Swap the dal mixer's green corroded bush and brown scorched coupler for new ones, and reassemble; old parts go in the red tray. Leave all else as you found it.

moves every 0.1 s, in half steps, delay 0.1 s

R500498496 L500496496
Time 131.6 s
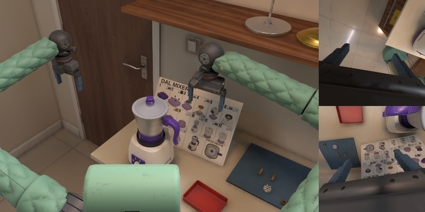C538 R540674476500600500412500548110e631640390 L397685526500600500588500452110e318661432

hold
L500498496
Re498500512 Le502494510
Re498494512 Le502492510
Re500492512 Le500490510
Re500492514 Le500492510
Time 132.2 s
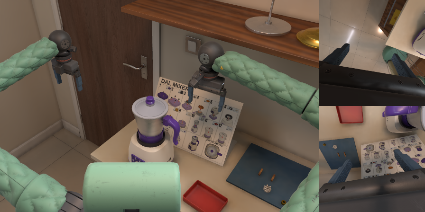C538 R540674476500600500412500548110e632639391 L397685526500600500588500452110e317661432

R502498498e502488514 Le500488510
R502500498e502486514 Le498488512
Re502484514 L500498496e498486510
Re502484514 Le498486510
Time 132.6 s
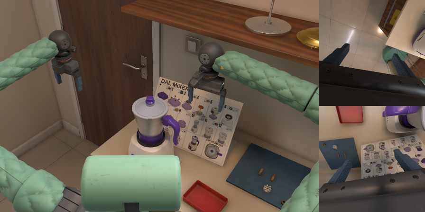C538 R540674476500600500412500548110e633634391 L397685526500600500588500452110e316658433

Re502484516 Le498484510
Re502482516 Le498480510
Re502482516 Le500478508
Re502482516 Le500476508
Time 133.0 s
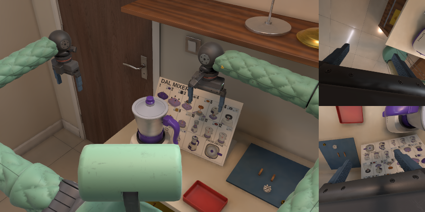C538 R540674476500600499412500548110e635630392 L397685526500600500588500452110e315653432

Re502482516 Le500472508
Re502482516 Le500470508
Re500482516 Le502472510
R500496496e500482514 Le502474510
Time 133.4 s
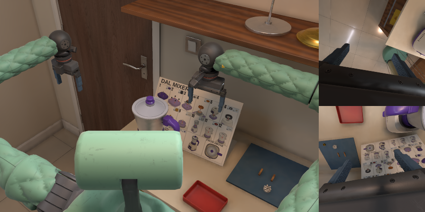C538 R540674476500600500412500548110e636625393 L397685526500600500588500452110e314644431

Re500484514 Le502478512
Re500484516 L500494496e502478512
Re498486514 Le502482514
R502496496e498488514 Le502488514
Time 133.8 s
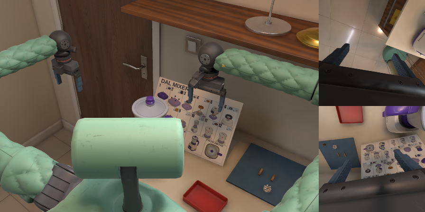C538 R540674476500600499412500548110e637620394 L397685526500600500588500452110e314635430

Re498494514 Le502496516
R502490500
Re494492510 Le504504514
R502498500500500500500e494506508 Le502516512
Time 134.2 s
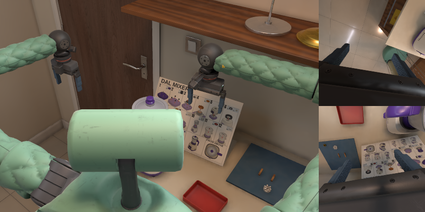C538 R540675475500600499412501548110e638619395 L397685525500600500588500452110e313633430

hold
R502498500500500500500
hold
R502498504500500500500
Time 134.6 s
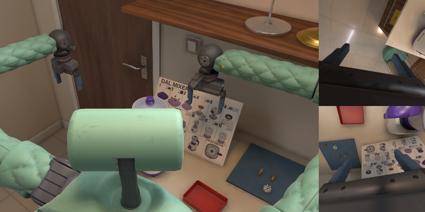C538 R540675475500600499412501548110e638619395 L397685526500600500588500452110e314633431

R502498496
hold
R502496498500500500500
R502498496
hold
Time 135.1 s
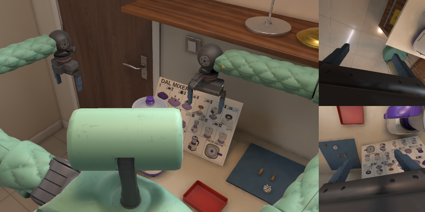C538 R540675474500600498412501548110e638619395 L397685526500600500588500452110e314633431

R502496498
R500498498500500500500e496522516
Re500542522
Re500554526 L500496496
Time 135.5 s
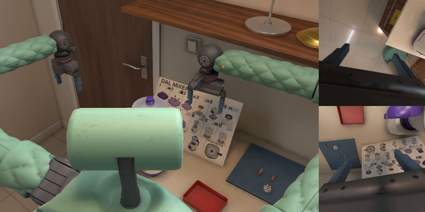C538 R540676475500600498412501548110e639623396 L397685526500600500588500452110e314633431

R500494494e500548522
hold
hold
hold
